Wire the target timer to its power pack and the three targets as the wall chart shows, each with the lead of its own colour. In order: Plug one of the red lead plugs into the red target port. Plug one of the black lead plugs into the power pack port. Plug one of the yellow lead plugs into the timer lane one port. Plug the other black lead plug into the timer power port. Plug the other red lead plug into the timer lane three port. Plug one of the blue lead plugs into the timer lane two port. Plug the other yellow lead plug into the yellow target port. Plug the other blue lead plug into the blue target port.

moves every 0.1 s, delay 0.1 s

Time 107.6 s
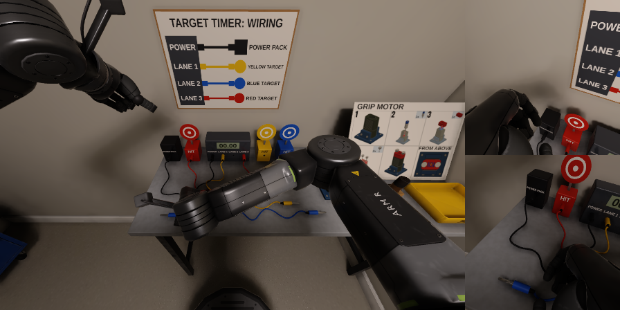C542 R459615310458591495501505600015t517526606i517568607m506544574r490540566l479539559e554561311 L448544344540583540571500429014t517474606i517432608m507456574r490460566l479461559e381535277 E500538

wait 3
L502499499
R502498499 L503499499
hold
hold
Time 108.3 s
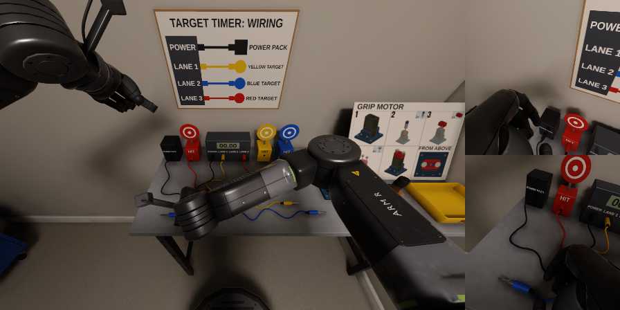C542 R460615311458591496501505600015t517526606i517568607m506544574r490540566l479539559e554561311 L448544344540583540571500429014t517474606i517432608m507456574r490460566l479461559e381535277 E500538

hold
R497503500
R493507501
R487513503
R483516504e486519497
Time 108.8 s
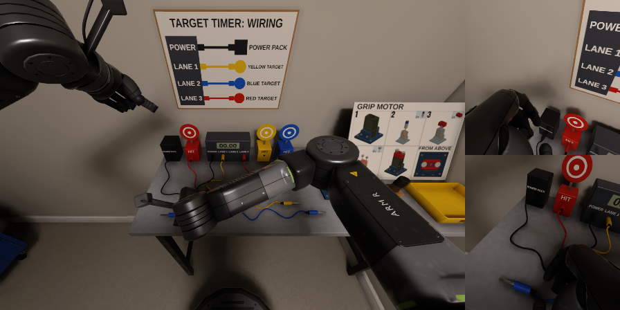C542 R458617311458591495501505600015t517526606i517568607m506544574r490540566l479539559e551563311 L448544344540583540571500429014t517474606i517432608m507456574r490460566l479461559e381535277 E500538

R484517505e488528496
R487516503500499501500e492531494
R493514501e496526495 L502498498
R498512500t500502500i500498500e499520495
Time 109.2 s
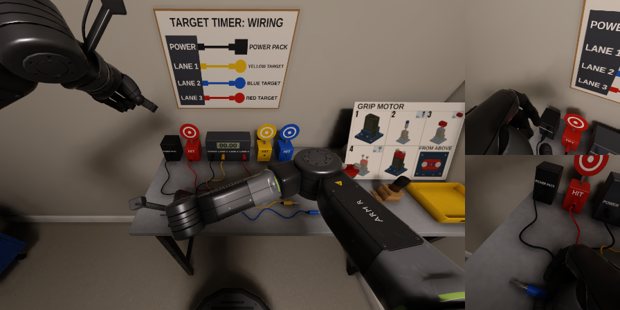C542 R452623313458591495500506600015t517526606i517568607m506544574r490540566l479539559e548571310 L448544344540583540571500429014t517474606i517432608m507456574r490460566l479461559e381535277 E500538

R501509499t500505500i500496500e500517496
R501505499i500496500e500513496
R501502499t501503500i501495500e499509497
R501501499
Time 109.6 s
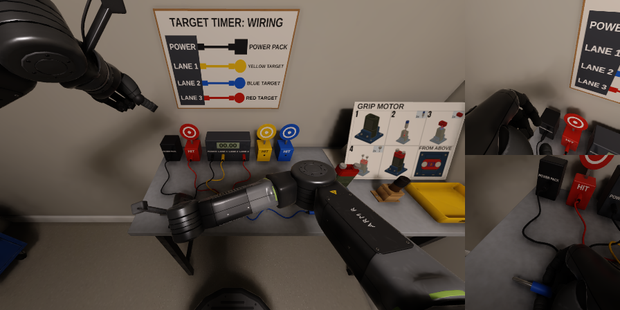C542 R451627313457590495500505600009t517530606i518565607m506543574r490540566l479539559e548579308 L449544344540583540571500429014t517474606i517432608m507456574r490460566l479461559e381535277 E500538

Rt500501501i500496501
Rt500502501i500496501
Rt500502500i500496501
Rt500503499i500495500
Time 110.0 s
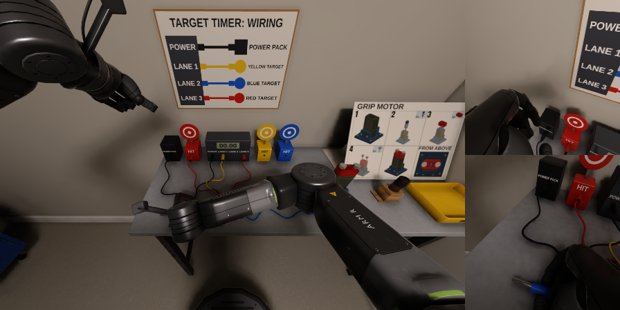C542 R451627313457590495500505600005t517532607i518560608m506543574r490540566l479539559e549579308 L449544344540583540571500429014t517474606i517432608m507456574r490460566l479461559e381535277 E500538

Rt500501499i500499500
Rt500502498i500497498r500500499l500500499
Rt501506497i501494497m501500497r500500497l500500497
R501499498t501508496i502492496
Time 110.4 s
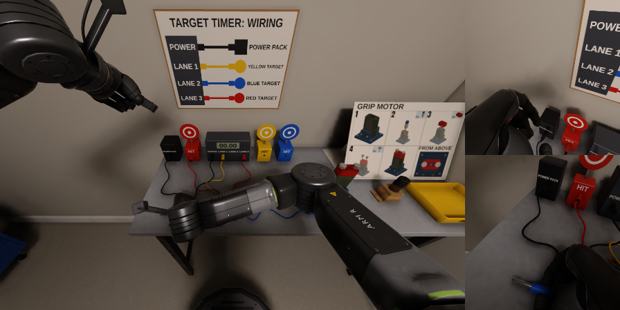C542 R451628313457590495500505600002t517533606i518558607m506543574r490540565l479539559e549579308 L448544344540583540571500429014t517474606i517432608m507456574r490460566l479461559e381535277 E500538

R501495498m500500497r500500497l501501497e499503499
R502489500500502500500t501507497i501493497m500500497r500500497e500503499
R506483503500504500500t501504499i500496499m500500497l501501498
R511480507499508501500t500503499i500497499m500500497r500500497l500500498
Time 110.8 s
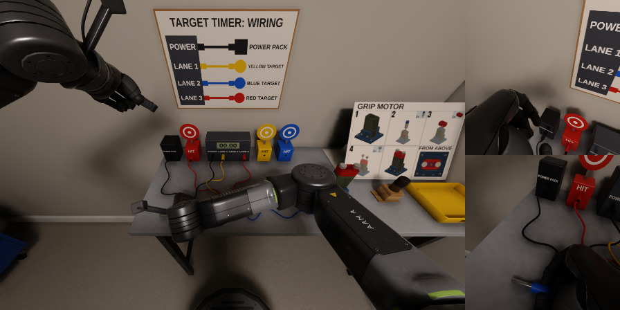C542 R451626313457590495501506600001t518534606i519557607m506543570r490540562l479540555e549580308 L449544344540583540571500429014t517474606i517432608m507456574r490460566l479461559e381535277 E500538

R517480512498513501500m500500497l500500498
R522483516498518501500m500500497r500501497l500500498
R525486518498520502500l500501498
R526489519498521502500m500501498
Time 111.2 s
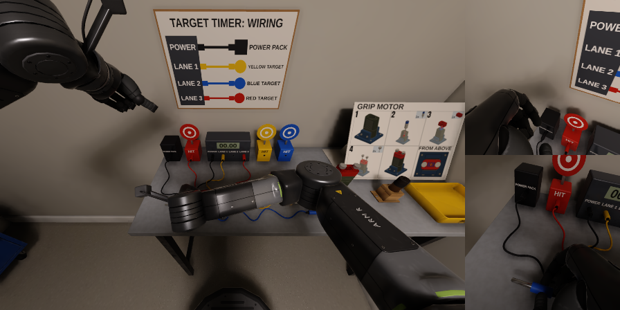C542 R457619318456590501517508598002t518534606i519558608m507543566r490540558l479541553e551577308 L449544344540583540571500429014t517474606i517432608m507456574r490460566l479461559e381535277 E500538

R527491520497521502500r500501499e509491503
R527493520497520501500i501495498m500501499e509482505
R528494520498520501500i501496498r500502499e510480505
R527495520498521502500e509480504
